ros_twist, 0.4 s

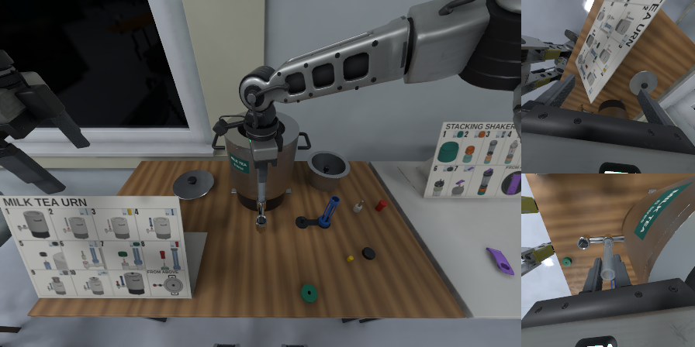R 437 0 265, 0 -1 -100, 99 17 -1, 19. L 344 331 390, 0 0 -100, 94 35 0, 110. Base. Head 0 45. Camera 121 1 583, 71 1 -71, 1 -100 0

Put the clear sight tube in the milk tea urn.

right_twist: {linear: {x: 0.000, y: 0.000, z: -0.016}, angular: {x: 0.00, y: 0.00, z: 0.00}}
right_gripper: {position: 0.008}
left_twist: {linear: {x: 0.000, y: 0.000, z: 0.000}, angular: {x: 0.00, y: 0.00, z: 0.00}}
left_gripper: {position: 0.110}
cmd_vel: {linear: {x: 0.000, y: 0.000}, angular: {z: 0.000}}
head: {pan: 0.00, tilt: 0.00}
